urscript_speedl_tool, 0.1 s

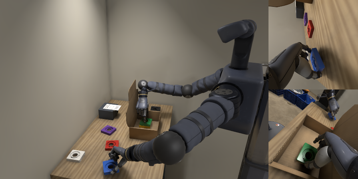R 78 701 1191, 15 99 -4, -24 0 -97, 49, tips 15 3 125, 15 90 126, 6 43 74, -10 40 66, -21 39 59. L -115 735 786, -68 72 -13, 22 4 -97, 48, tips 15 -4 125, 15 -89 126, 6 -45 63, -9 -41 57, -22 -41 52. Base. Camera 1618, 0 39 92, 100 0 0

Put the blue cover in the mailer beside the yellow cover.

speedl(in_tool([0.075, -0.085, -0.098, -0.07, -0.19, 0.48]), a=5) # right
rq_move(164) # right
set_thumb([0.001, 0.040, 0.001]) # right
set_index([0.000, -0.034, 0.001]) # right
set_middle([0.000, 0.000, 0.000]) # right
set_ring([0.000, 0.000, 0.000]) # right
set_little([0.000, 0.000, 0.000]) # right
speedl(in_tool([0.018, -0.097, -0.068, 0.58, 0.26, 0.14]), a=5) # left
rq_move(168) # left
set_thumb([0.000, 0.000, 0.000]) # left
set_index([0.000, 0.000, 0.000]) # left
set_middle([0.000, 0.000, 0.000]) # left
set_ring([0.000, 0.000, 0.000]) # left
set_little([0.000, 0.000, 0.000]) # left
set_base([0.000, 0.000, 0.00])
